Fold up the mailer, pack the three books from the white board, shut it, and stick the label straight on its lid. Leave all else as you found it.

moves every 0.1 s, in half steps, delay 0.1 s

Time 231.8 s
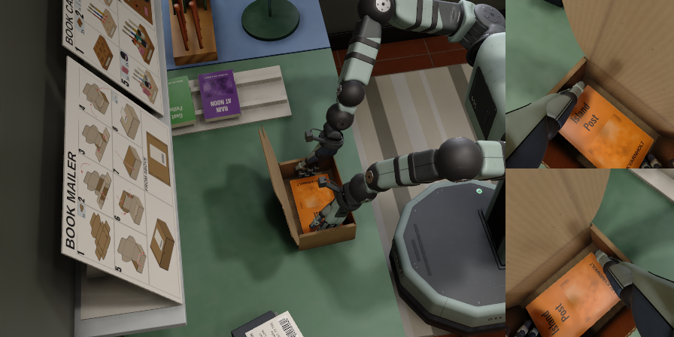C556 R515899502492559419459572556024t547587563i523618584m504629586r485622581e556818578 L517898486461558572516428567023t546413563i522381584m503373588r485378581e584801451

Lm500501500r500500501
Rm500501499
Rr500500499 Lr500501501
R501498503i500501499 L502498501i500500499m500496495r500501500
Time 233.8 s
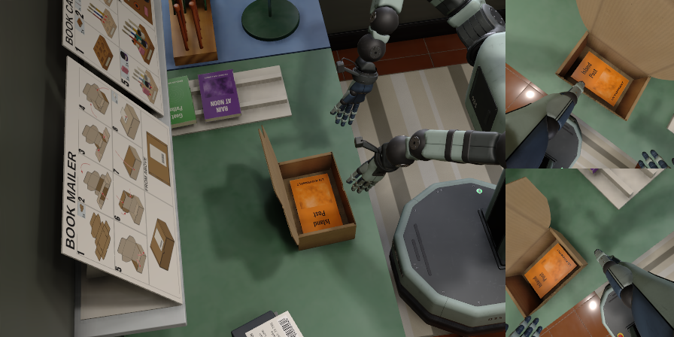C556 R541870529497547412470584545025t547587563i523620581m504629586r485622582e575806618 L543869501475547585518416552023t546413563i522382585m503374589r486381585e608785443

Rr500501498
hold
Rr500501499 B501500499
Rr500502498 B507496491
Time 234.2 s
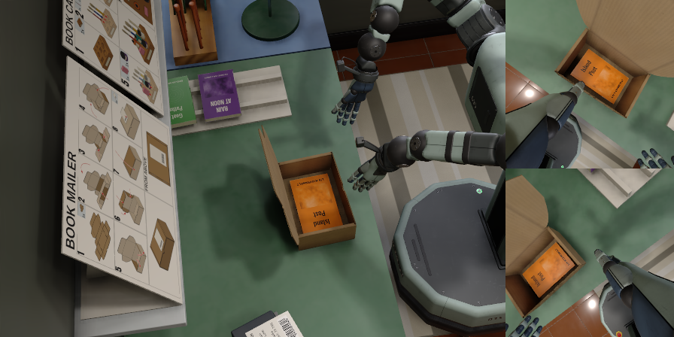C556 R541870529498547412470584546025t547587563i523620581m504629586r485621583e575806618 L543869501475547585518416551023t546413563i522382585m503374589r486381585e608785443

Rr500501498 Lr500501500 B518489475
Rr500502498 L496504502r500498497 B529481458
R493506507498500499500r500501499 Lm500501500 B539475445
R495506509r500499500 B545471437
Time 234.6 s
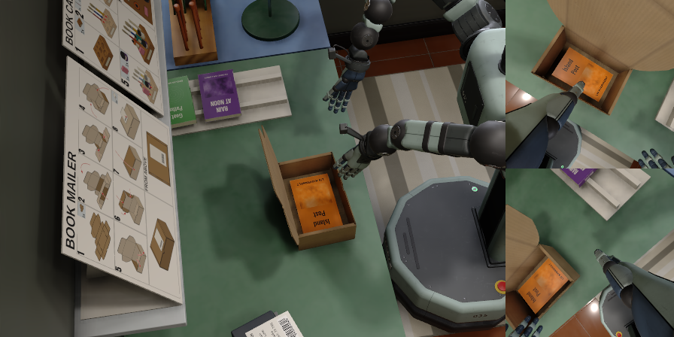C556 R530870546488547413475584549025t547587563i523620581m504629586r485623581e573807632 L529869518485546587523416549022t546413563i522382585m503374590r486382586e586785454

Rr500499501 Li500501500m500497496 B546470435
Li501498497 B543472438
B537477447
B527483461
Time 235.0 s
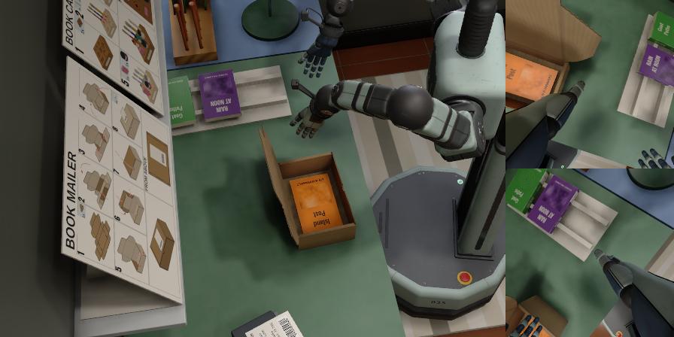C556 R516871575474547415484584552025t547587563i523620581m504629586r485622581e573806649 L510869548500547588531416545022t546413563i522383586m503374590r486381586e561785471

Li500497496 B514491479
hold
hold
hold
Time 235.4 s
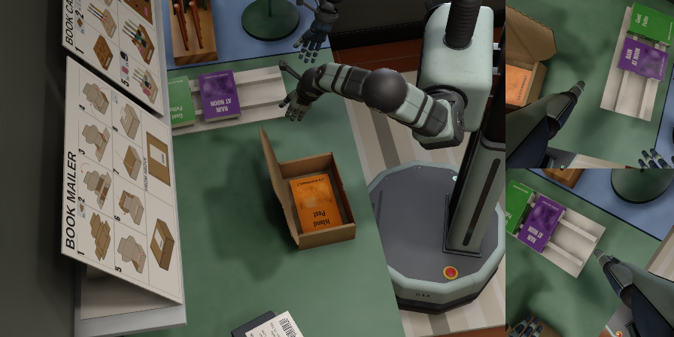C556 R514870585469547417486584552025t547587563i523620581m504629586r485622582e575806659 L506869558504547588534416543023t546413563i522382585m503374589r486381585e549784481

hold
hold
hold
hold
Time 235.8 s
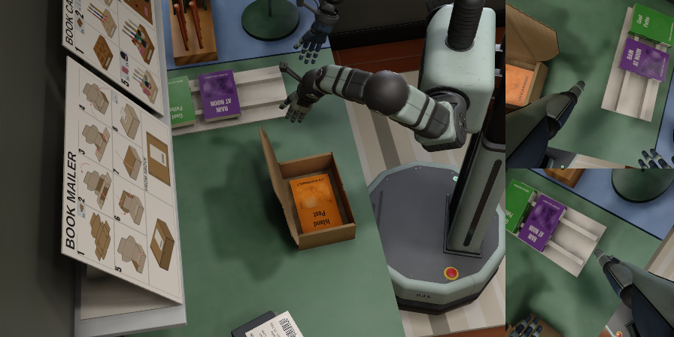C556 R514870585469547417486584552025t547587563i523620581m504629586r485622582e574806658 L506869558504547588533416543023t546413563i522382585m503374589r486381585e549785481

hold
hold
hold
R476506504501496503500 L481506505501496503500i500501500
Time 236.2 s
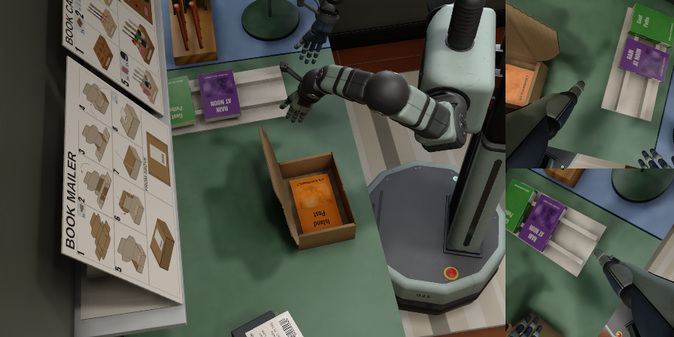C556 R514870585469547417486584553025t547587563i523620581m504629586r485622582e574806658 L506869558504547588533416543023t546413563i522382585m503374589r486381585e549785481

R450510509501492506500 L459508510500492504500i500498497
R428512514500488507500 L441512515500488507500
R417514517499486509500 L431514516501486510500m500501500
R411514518501486510500 L428514517500484512500r500501500
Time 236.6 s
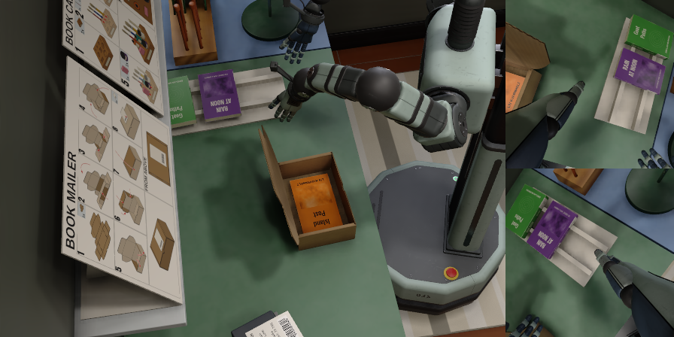C556 R500872587474545415478583551025t547587563i523620581m504629586r485622582e569809656 L494871561495546588534418545022t546413563i522382585m503374590r486381585e544787487

R411514518500486512500 L428514517500484512500m500497496r499498497
R412512517500486512500 L428514517501484510500
R410514517501486510500 L428514517501484510500
R411514515501486510500 L428514517501486510500
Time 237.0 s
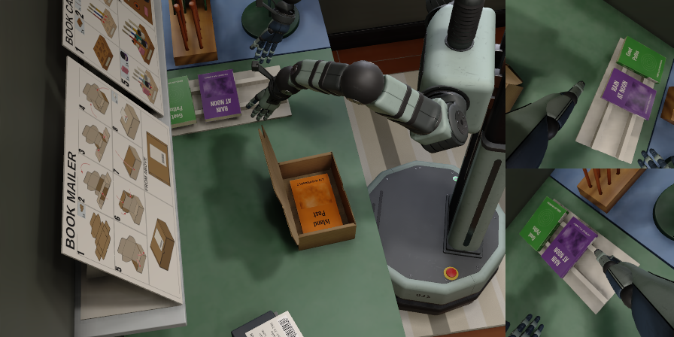C556 R480875591481544412466581548025t547587563i523620581m504629586r485622582e559813649 L478874565481545587535420549022t546413563i522382585m503374590r485381586e537791496

R412514517500486512500 L428514517501486510500r500497496
R412512517500486512500 L428512517499484509500
R414512518499486509500 L430512518499484509500
R423512514499488509500 L438512516501486510500
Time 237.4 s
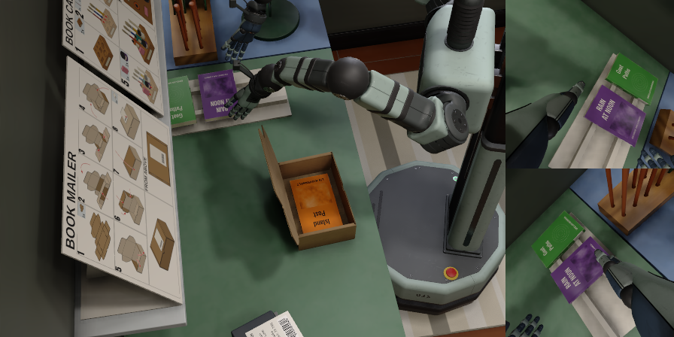C556 R463877595487543411457578544025t547587563i523620581m504629586r485622582e551818642 L464876568471544585534422552023t546413563i522382585m503374589r485381585e532796502

R439510512499492509500 L450510512502490508500
R468504506 L474504505500494504500
R493500503501500503500
R504498500 Li500501500
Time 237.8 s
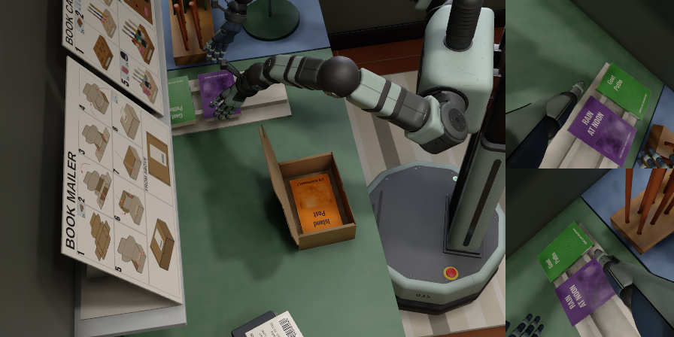C556 R452879597490542410451577541025t547587563i523620581m504629586r485622582e543827631 L454878571464543583534423554023t546413563i522382585m503374589r485381585e529801508

L503500499i501498497
hold
R502502501 L500504500r500501500
R498502511 L499502509i500497496m500501500r500498497
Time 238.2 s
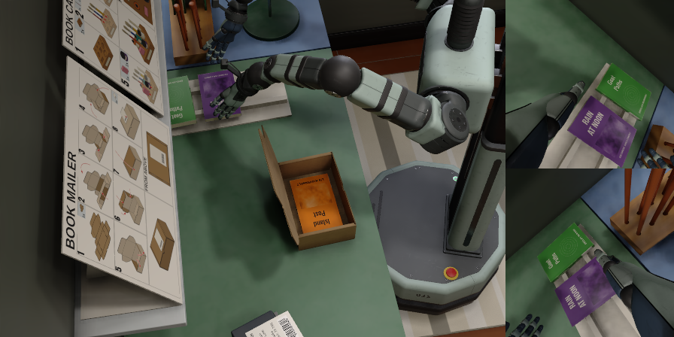C556 R452878597490543410451576542025t547587563i523620581m504629586r485622582e543827631 L455877571464543583534424554022t546413563i522382585m503374589r485381585e529801508

R495500520500498500500 L497500520502498501500m500497497
R494500525 L496500526
R495500520 L494500525500498500500
R499498513 L498500515m500500499
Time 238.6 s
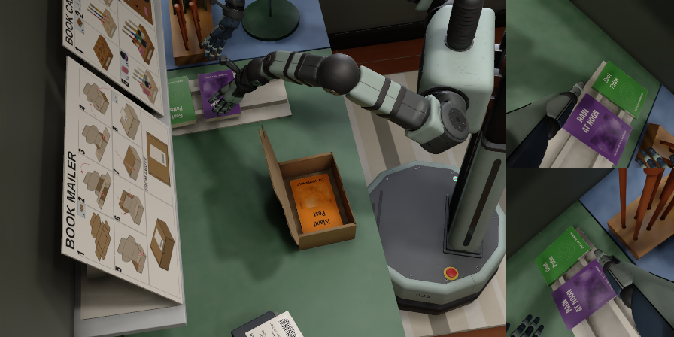C556 R450878602491543410451576541025t547587563i523620581m504629586r485622582e541830629 L453877576463542583534423554024t546413563i522382585m503372587r486381586e528803512

Lm500500499
hold
Lm500501500
Lm500497496
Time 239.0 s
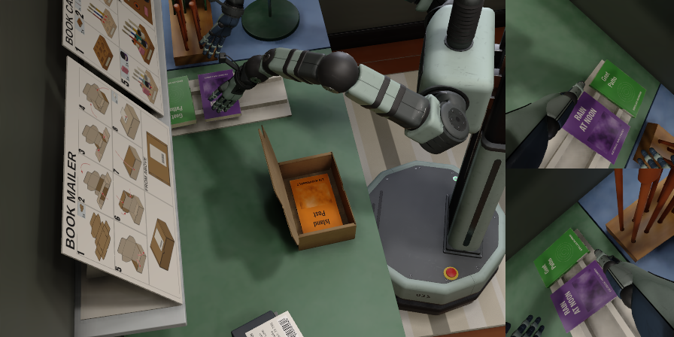C556 R450878602491543410450576541025t547587563i523620581m504629586r485622582e541830628 L453877576463542583534423555022t546413563i522382585m503374590r486381585e528803513

hold
L503502499
R506502499 Li500501500
Li500498497
hold
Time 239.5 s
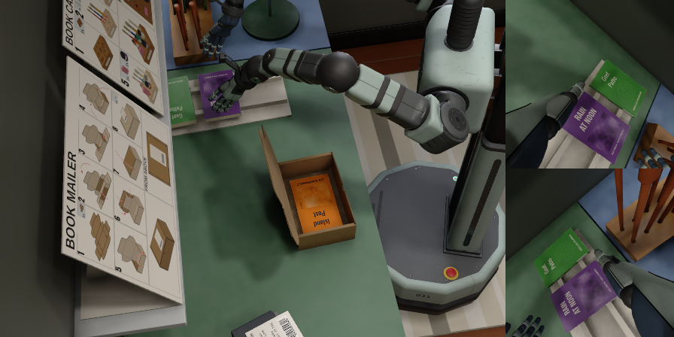C556 R450878602491543410451576541025t547587563i523620581m504629586r485622582e541830629 L453877576463542583534423555022t546413563i522383586m503374589r486381585e528803513

hold
R507520497 L502520501
R505542496 L502542501
R503560495 L501558503
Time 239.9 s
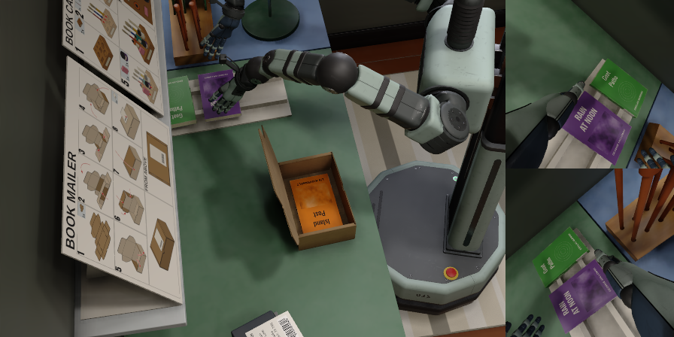C556 R451882602491543410451576541025t547587563i523620581m504629586r485622582e541832629 L453881577463542582534423555023t546413563i522382585m503374589r486381585e527806514

R504562493 L500564504
R505554491 L501554506
R505538491 L503538507
R508520484 L502520513
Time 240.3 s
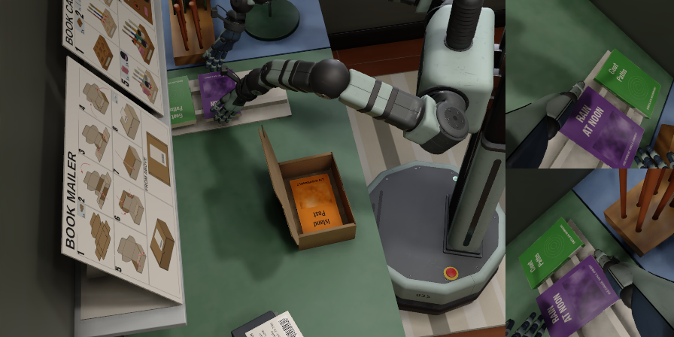C556 R450893600491543410451577541025t547587563i523620581m504629586r485622582e540838629 L453893578463542583534423555023t546413563i522382585m503374589r486381585e524812516

R509506477 L499508521
R509500475 L498502522m500501500r500501500
R509500475i500501500 L499500525i501498497m500498497r500498497
Ri499498503 L501500522i501498497m500498497
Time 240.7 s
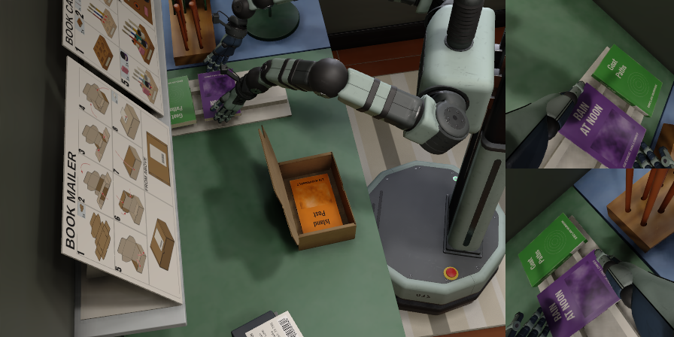C556 R451894597490543410451576542027t547587563i523623578m504631583r485624579e541837629 L452894581462544582533424556024t546413563i522381583m504373588r486380584e523814519

R506502483 Lm500498497r499498497
Ri499496505 Lm500499498
Rm500496505r500496505 Li500500498m500500498
R508496484i499496506m500495506r500495506 L503496511i500502501m500503502r499503502
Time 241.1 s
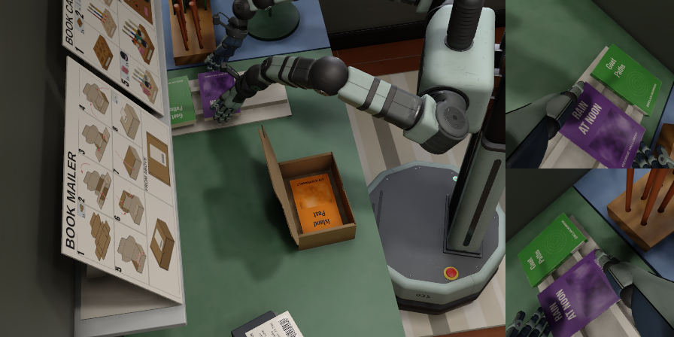C556 R451894597489544411451575543029t547587563i523624577m504633581r485625577e541836629 L452894582462544581533425557026t546413563i522379581m504370585r486378581e524815520

R508478484i499495506m500494507 L503478511i500502501m500500499r499500499
R508456484i500495507m500494507r500494507 L503458511i500500498m500503501r499503502
R520440479496498500500i500494507m500493508r501493507 L511442509506504501500r499500498
R536440475495500497500m501493508r501493507 L526438504504506500500i501502500m501502499r499502500
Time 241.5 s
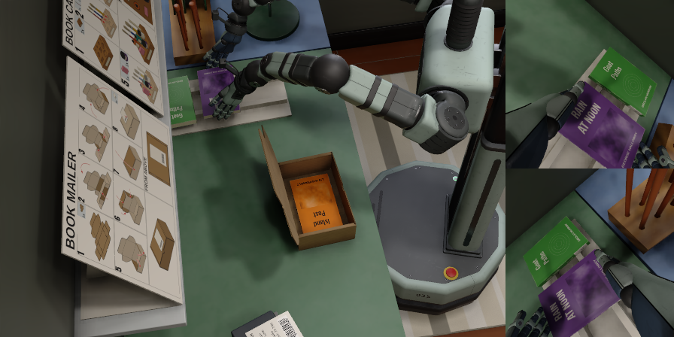C556 R451888597489544411451575544027t547587563i523623578m503631583r485623579e541833630 L452888582462545581533425557027t546413563i522377578m503370584r485377580e525812520

R560452471495506497500i499495506m501493508r501494507 L549448497506512499500i501502499m501503501r499501499
R580468465496510495500i499494506r500496505 L569462491507518497500i501503502m501503503r500502501
R591476462496512495500m501494506r500496505e546462559 L579474485507520497500i500504504r500503502e527450456
R592478461496512495500 L582476485505520496500i500505506m500504506r500503504e529454457
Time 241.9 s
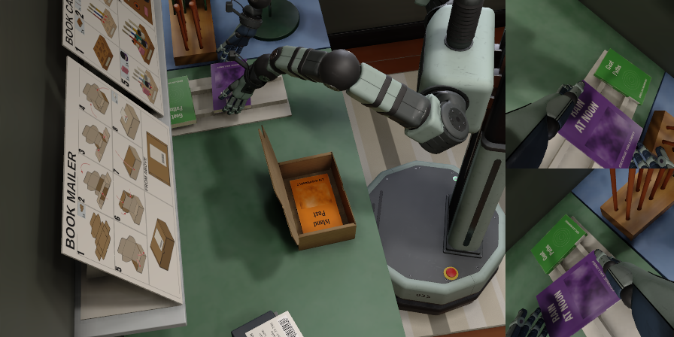C556 R466879593481545413457577548025t547587563i523620581m503628586r485621583e552819643 L465879578470545584536424554029t546413563i523376573m504368579r485376576e531799511

R590478461494512494500i499495505 L583478488505520496500i500505507m500505507r500504505
R591480462494512494500i499495505 L583478488505520496500i500505508m500505507r500504506
R591480459496512495500r501497503 L583478488506520494500i500506509m500506508r500504506
R593480459496512495500 L586478487506522494500i500506509r500504506
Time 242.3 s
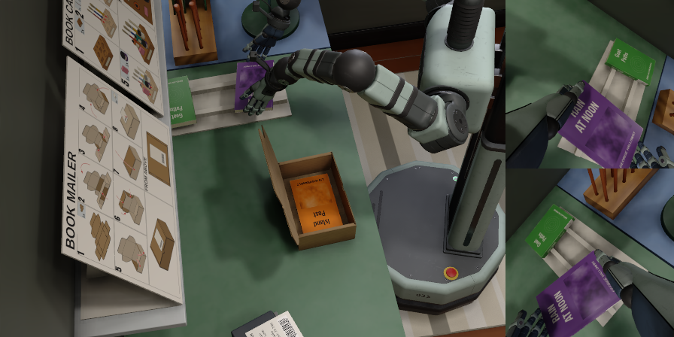C556 R485875587473546415466578553024t547587563i523620581m503628586r485620583e561813651 L481875572482546587539423550028t546413563i523376575m504368581r485376577e537791501

R591478459493512496500i499495506r501498502 L586478487506522494500m501506508r500505506
R587480462493512496500i499494506 L582478489506520494500i499507509m501506508r500505506
R577482463495510497500i499494506 L575480492508518495500m501507508r500505506
R562486468495508497500 L561484496507516497500i499507509m501507508r500505506
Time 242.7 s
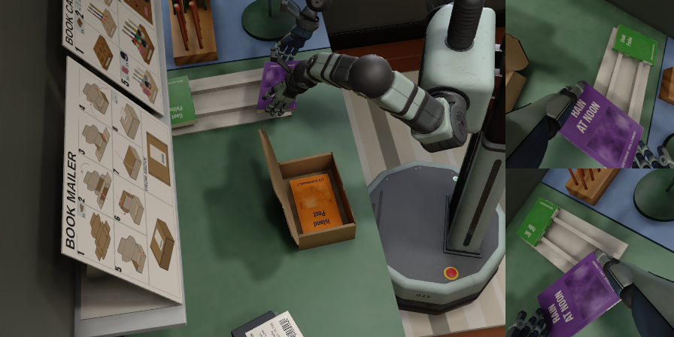C556 R502871582465547419475579556025t547587563i523621581m503629586r485621582e568807653 L498871567494547588542421545028t546413563i523377577m504369582r485377579e544785492

R536492475 L538492502m501506507r500505506
Ri498494507r500497503 Li499507509r500505506
R501500487 Li499509510m501506507r500505507
L505498515
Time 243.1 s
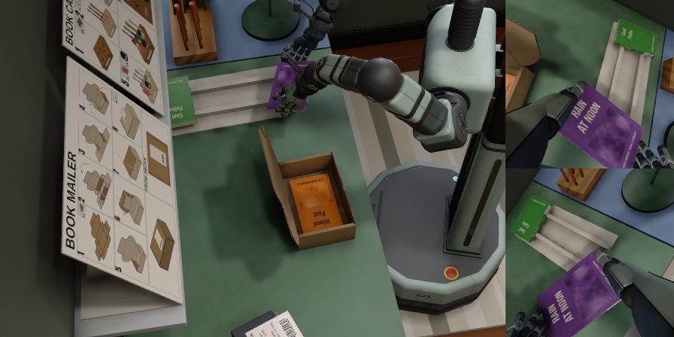C556 R506870581463548420478579557026t547587563i523621580m503629585r485622582e569805653 L502870566496547588543421544027t546413563i523377579m503370584r485378581e546784490

Lm501507508
Li499508509
Rm502494507 Li499509509r501506507
Rm502493508r500497504 Li498508507m502507508
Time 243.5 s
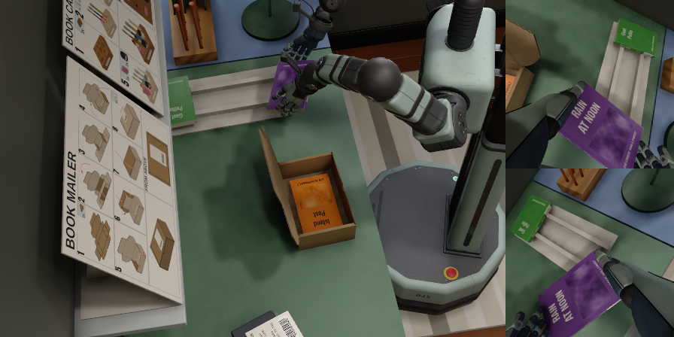C556 R507870581463548420478579557026t547587563i523622580m503630584r485622582e569805653 L502870566497547588543421544025t546413563i523382584m503370584r484377581e546784490

Ri498492508m502493508 Li498506505m502508508r501508508
Li498505504r501508508 B494505505
Ri497493507 Li497505504m503506507 B484513512
Ri497495505 Li497504504m503506507r501504504 B473521521
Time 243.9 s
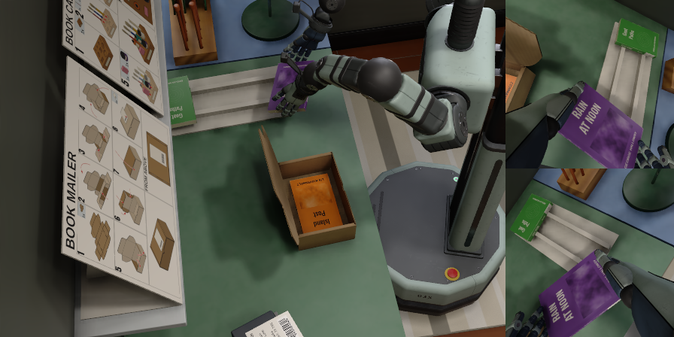C556 R507871580464548420477579557025t547587563i523619583m503631583r485623580e569805652 L502870564496548588542421545023t546413563i524383585m503371586r485379583e547784489

Rr501495506 L515494502510504499500i497503503 B463528528
Li497502502m503506506r501504504 B456534533
Ri497496504m503491510r501494506 Lr501504504 B452537536
Li496502502 B452537537
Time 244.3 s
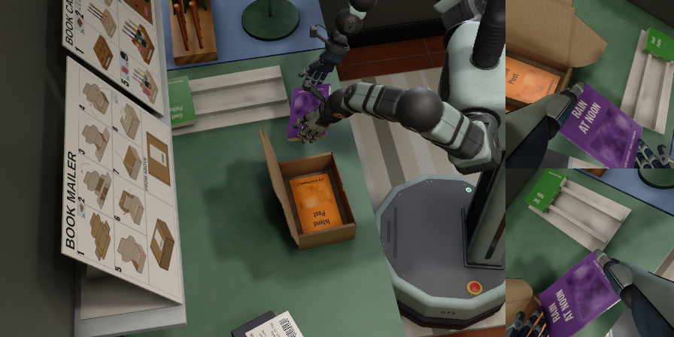C556 R522870549472548417471579555025t547587563i523618584m503630584r485623581e576805628 L518870534488547587538421548025t546413563i523382583m503370584r485378582e571784463

Ri496497503 Li496502502 B455534535
Li496502502m503508508 B460530531
Ri496498502 Li496501502 B468525525
Rr501495505 Li497501501m504509509 B478517517
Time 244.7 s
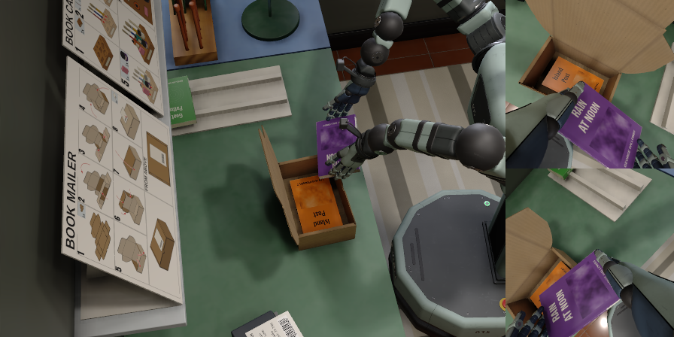C556 R535870526480548415467579552025t547587563i523618584m503630584r485622582e581805612 L534870510480547586534421551025t546413563i523381583m503370584r485378581e589784447

Ri496499501 Lm504510510 B490508508
Rr501495506 Li497501501r501506506
Ri496500500r501494506
Rm504490509r501495506 Li497500499m504510510
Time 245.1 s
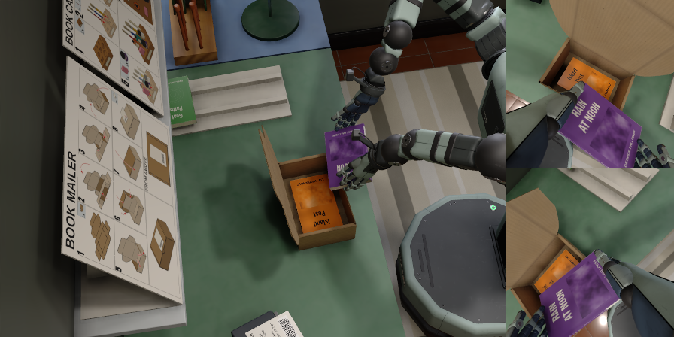C556 R538871521482548414466579551025t547587563i522619583m503631584r485622581e584805605 L537870505479547585532421552025t546413563i522382584m503370584r485379582e597785440

Ri497500500 Li497500499r501505506
Ri497500499m504490510 Li497500498m504511511
Ri497501499m504489511 Li497499498
Ri497501499r500494506 Li497499497
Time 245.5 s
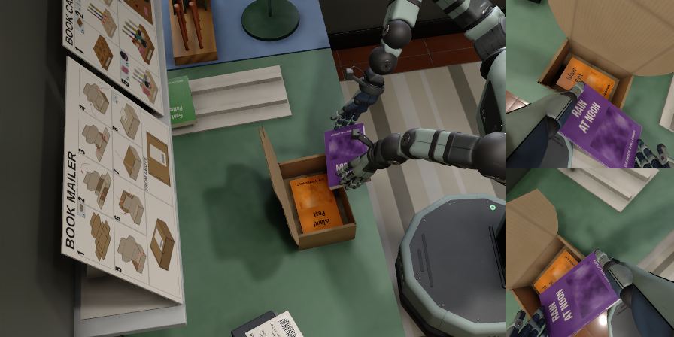C556 R539870521482548414466579551025t547587563i522619583m503630583r485623581e584805605 L538870505478547586533421552024t546413563i522382585m503370584r485378582e597784440

Rm504488512 Li497499497m504511511
Rr500494507 Li497498496
Ri497501498m504487512 Li497498495m505512512
R502498485 L504498512i497497494
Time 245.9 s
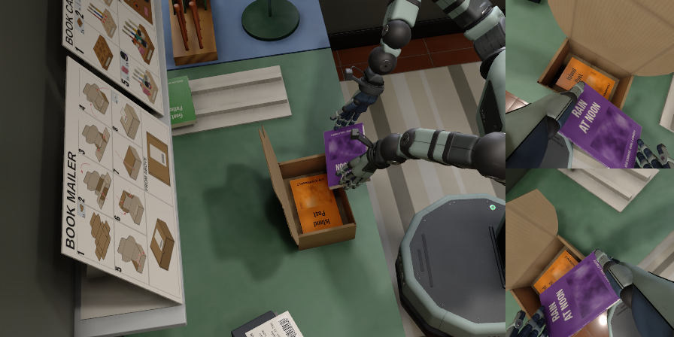C556 R539870521482548414466579551025t547587563i522619583m503630584r485623581e584805605 L537870505479547586533421552025t546413563i522381584m503370584r486378582e597784440

R489500472493496503500i497502498m504487513r500495506 L490498501505498503500i497497494
R472502457492490505500i497503497m504487512 L475500487506494506500i497497494
R454504441493486507500m505487513r501494507 L460504470506490509500i497497495m504513513r500506506
R443506432492484509500m505486513r501493508 L450506460505486510500i497495493
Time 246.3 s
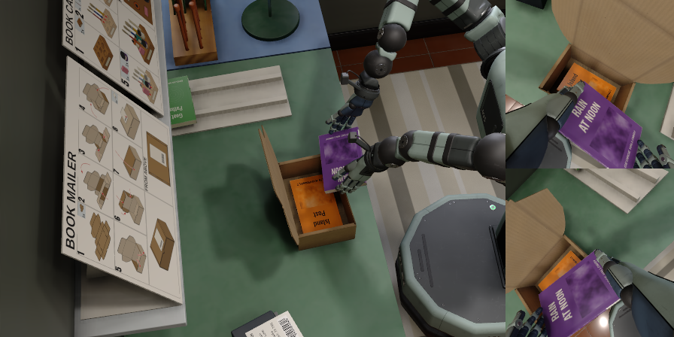C556 R533871516484547413461578549025t547587563i522619583m503630584r485623581e580806599 L532870500472547584532422554026t546413563i521379577m505370585r487378582e596785439

R442508427494482510500r501492508 L447508456503484511500i498499499m502513512r499506506
R444512428494482510500i497503496m505485514r501493507 L448512459503484511500i502501504m501513512
R457526441495486509500 L462528474504488509500i503503506r498505505
R473544455497492505500r500494505 L476544493501494506500m500512511
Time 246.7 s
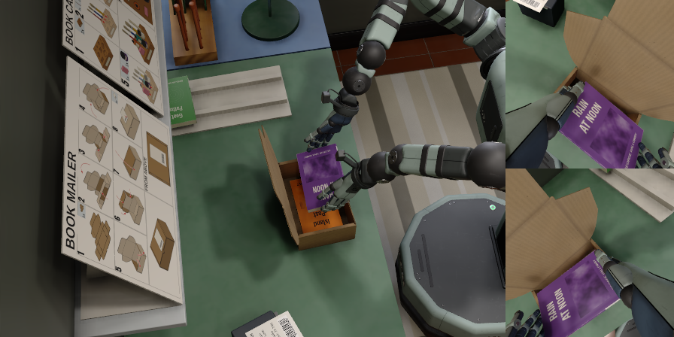C556 R520875504491547412451574546025t547587563i522619582m503630584r485621582e573809588 L521874489460547578530426560026t546413563i521378579m506371586r487380583e593789437

R489556472498496503500 L489554507501496503500r497505505
R500558481497500501500 L496556514502498501500i501501502m499512511
R505556484497500501500m505485514 L499556516502500501500i501501502
R505556484499500502500m505485514 L501552514502500501500m500511510r498504504
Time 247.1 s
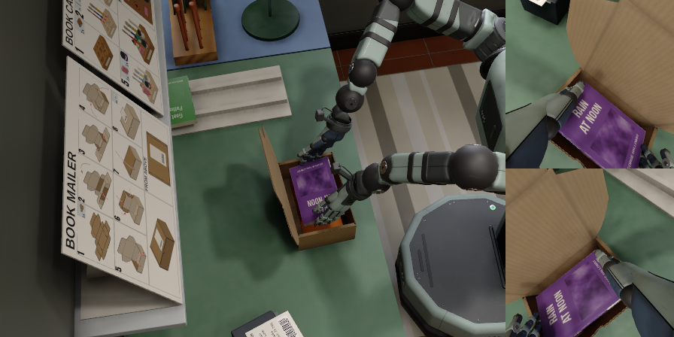C556 R518885502490550414450572548025t547587563i522619582m503629585r485620582e569813584 L519885487457550575528428564025t546413563i522379580m504372587r485380584e587792440

R504548486499500502500 L502544513502500501500i500502502r499503503
R504534490497500501500i497503497 L501532510502500501500i500502502
R502522497502502501500i501500500 L502520504498498499500m500510509r500502502
R501516503508506502500i502498502m501487511r500498503 L501512498494494499500
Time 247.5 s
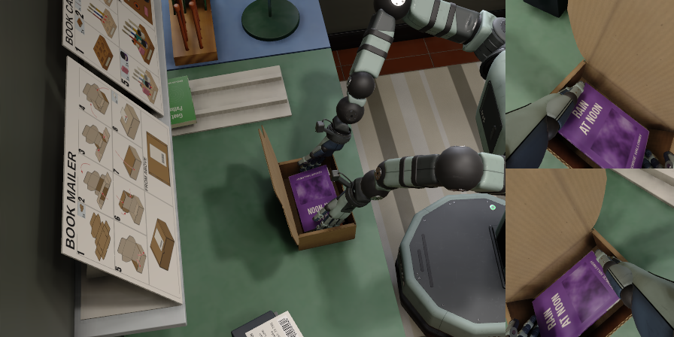C556 R518895502487553416450570552024t547587563i520623578m507625590r486617586e567818580 L519894487456553573526430567024t546413563i523380581m504374588r484382585e581797443

R501510503506504501500i503498503m501490508r500500501 L499506497494496501500i500501502
Rm500494505r500504497 L500502500499498502500i499500500m500505505r501497497
Ri501499501r500505495 Li500499499
R501500498i501500500m499496502 Lm501502502r501497497
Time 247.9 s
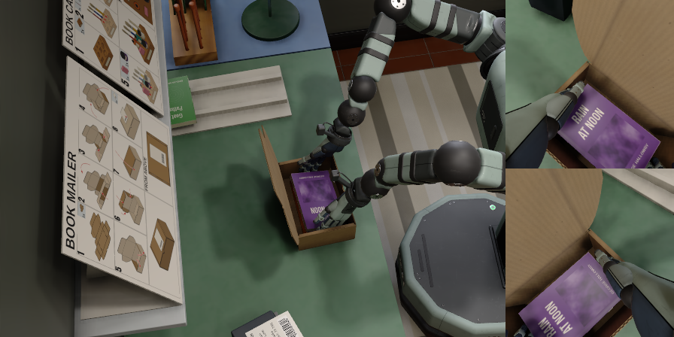C556 R517896503485556418451567555021t547587563i523621581m508621594r486619585e567818578 L519895486454555570524433570022t546413563i522380583m504377592r485381584e581797445

Ri500500499m499498501 Lm501502502
Ri500500499m498499501 Lm501501501r500498498
Rm498498502 Lm500501500
Ri499500500m497497503 Lm501500500
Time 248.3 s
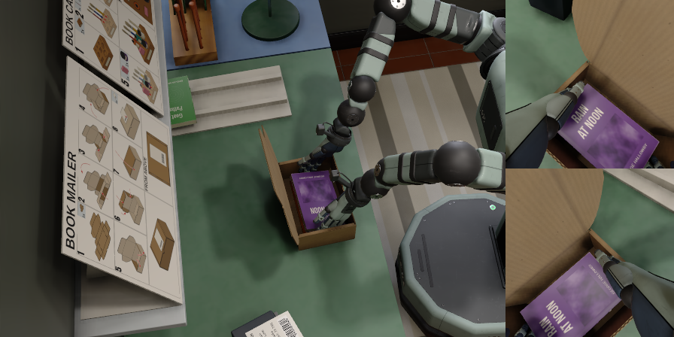C556 R517896503485555418451568554021t547587563i523620581m505622593r485622582e567818579 L519894486454555570524432569023t546413563i523379581m504376590r485378581e581797445

Ri499499501m497498502 Lm500501501
Rm498500500 L502502501m500499500r500501501
Ri500500501m499502498
Ri500500501m500502498 Lm500501501
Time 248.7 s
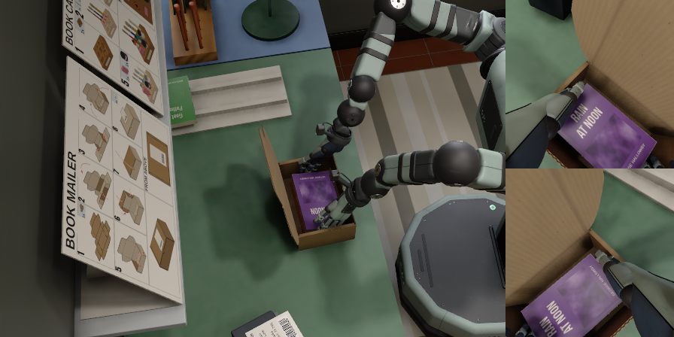C556 R517896503485555418451568554021t547587563i522620582m502623592r485622582e566818578 L519894486454555570525432569024t546413563i523379581m504373588r485378582e581797445

R502502501i500501499m501503497 L503502502m500500499
Rm501505495 L502502504
R499502502m501505495 Lm500499498
Rm501503497 Lm500498498
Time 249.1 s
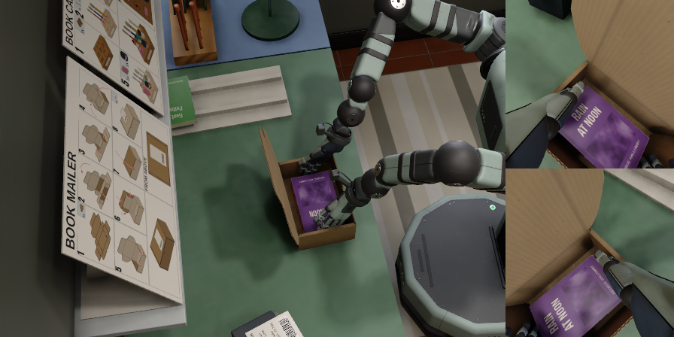C556 R517896503485555418451568554024t547587563i522620582m503626588r485622582e566818579 L519895487454555570525432569024t546413563i523379581m504373588r485379582e581797445

Rm501502497
Rm501502498
R503492502 L503494499
R503468502m501502498e507482507 L503474499
R503442499m500501499e515468507 L502450501
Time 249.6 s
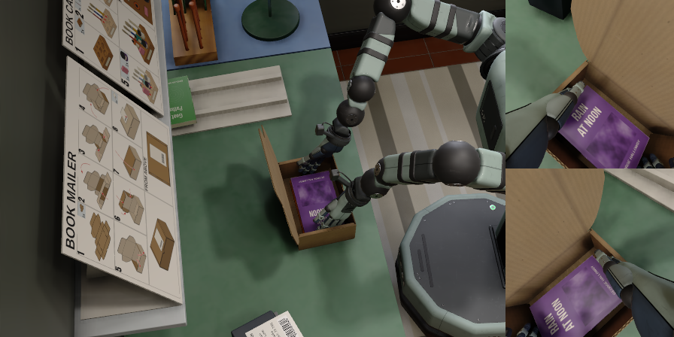C556 R517894503485555418451568554026t547587563i522620581m504630585r485622582e567817579 L519893487455555570525432569025t546413563i523379581m504372586r485379582e582796445

R503422499e520456505 L503434502
R509418505e524454510 L504426500
R517422515497502498500 L506424501500502500500
R529438532494504494500 L515434509504506498500
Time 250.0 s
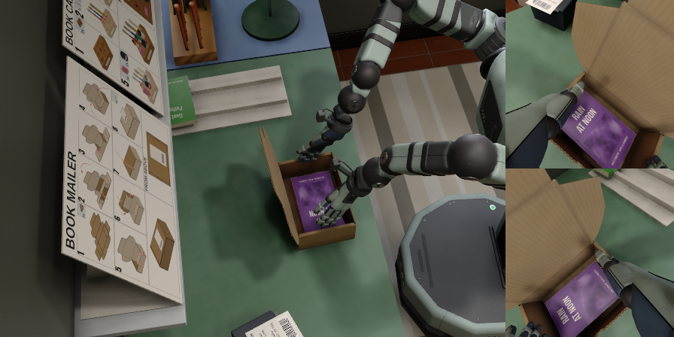C556 R518878504485555418451568555026t547587563i522620581m504631584r486622582e572808582 L519879487454555570525432569025t546413563i523379581m504372586r485379582e591787444

R549466554491506492500 L537458528509516494500
R563488569489508491500 L556478539514522492500
R569496575487508490500 L564490542516524493500
R566498571487508490500 L562494540516524493500
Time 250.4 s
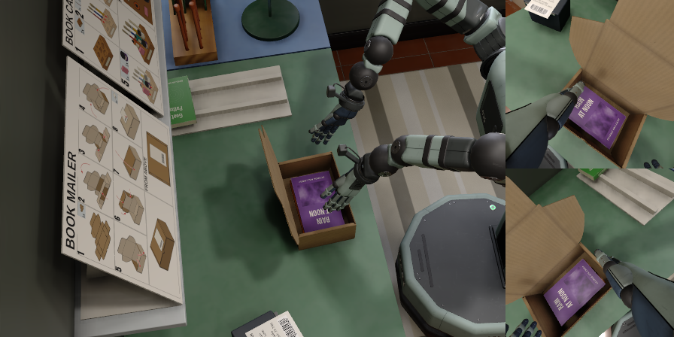C556 R529871515483550415458575552026t547587563i522620581m504631584r486622582e580806600 L528870493465551579529426561025t546413563i523379581m504372586r485379582e598785438

R557498561489508491500 L553496535514522492500
R539500543493504493500 L539498524510516495500
R520502521498502496500 L520500513
hold
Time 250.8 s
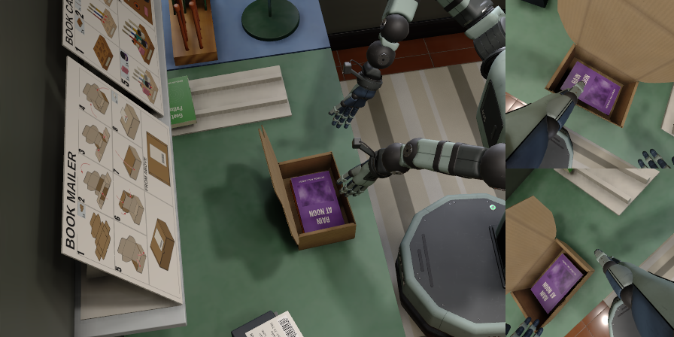C556 R539870527482544412465581548026t547587563i522620581m504631584r486622582e588808612 L539869499479545587533420550025t546413563i523379581m504371586r485379582e599785434

hold
hold
hold
hold
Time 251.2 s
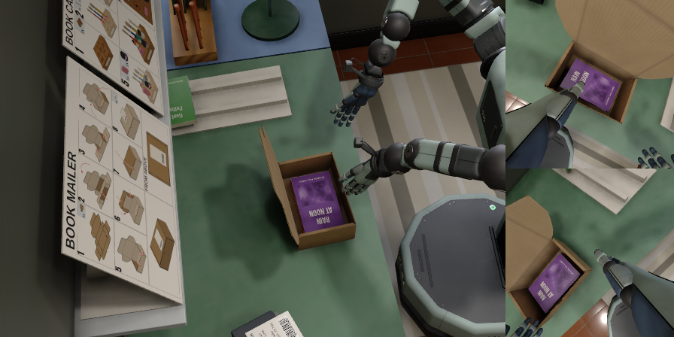C556 R539871527482545412465580548026t547587563i522620581m504631584r486622582e588808612 L539869500479545587533420549025t546413563i523379581m504371586r485379582e599785434

B502496500
B508487500
L501502503500502500500 B515476501
B520467501
